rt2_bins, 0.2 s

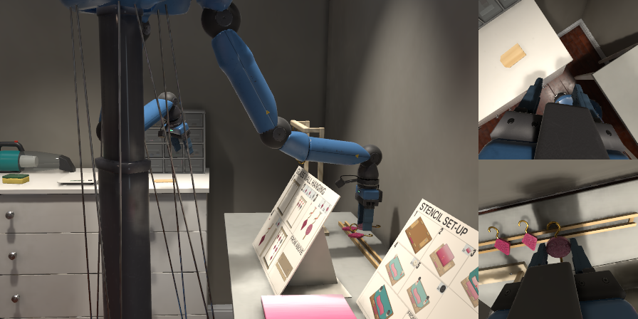R 464 -486 81, -2 2 -100, -69 -73 0, 47. L 358 289 254, 45 12 -88, 8 -99 -10, 61. Base. Camera -956 -1289 554, 71 68 -16, 69 -72 1

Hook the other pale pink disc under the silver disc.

0 126 135 161 116 117 127 146 128 128 128 128 128 128 91 128 128 128
